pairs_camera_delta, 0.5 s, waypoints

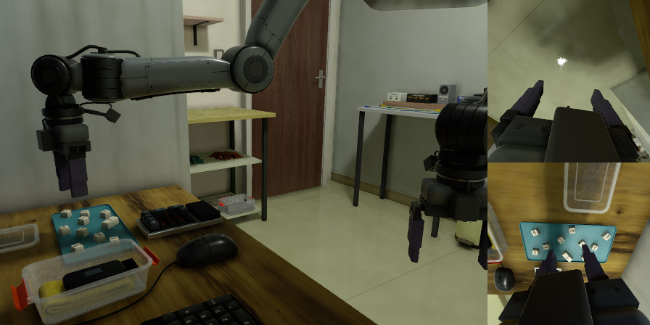R -329 47 692, 1 97 24, -71 -16 69, 51. L 331 150 580, 1 97 24, -97 -5 23, 94. Base. Camera 308, -1 -97 -24

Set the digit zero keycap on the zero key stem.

R: position x=+52 y=+46 z=+42 rotation rx=-0.2 ry=-26.5 rz=-6.4 grip=-28 | L: position x=+0 y=+0 z=+0 | base forward=+0 left=+0 turn_left=+0.0
